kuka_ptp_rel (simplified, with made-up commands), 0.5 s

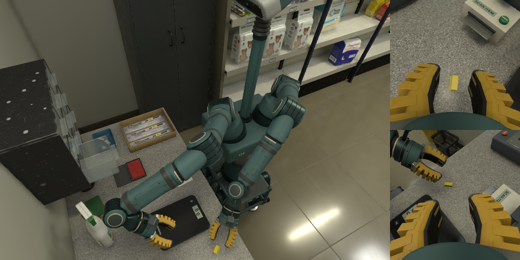R joints 25 53 -75 67 81 115 39, 442 -599 1117, 45 66 -60, 82 -57 -1, 36. L joints -47 75 7 76 61 -15 104, 502 -425 998, 48 -61 -63, -79 -61 0, 39. Torso joints 175. Camera 758 -653 1990, -59 29 -75, 44 90 0

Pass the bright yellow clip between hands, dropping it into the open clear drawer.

R: PTP_REL {A1 0.03, A2 0.07, A3 0.02, A4 -0.13, A5 0.07, A6 -0.01, A7 0.10}
R: GRIP(34.5)
L: PTP_REL {A1 0.20, A2 1.77, A3 0.48, A4 -1.45, A5 -0.81, A6 -0.39, A7 0.31}
L: GRIP(37.0)
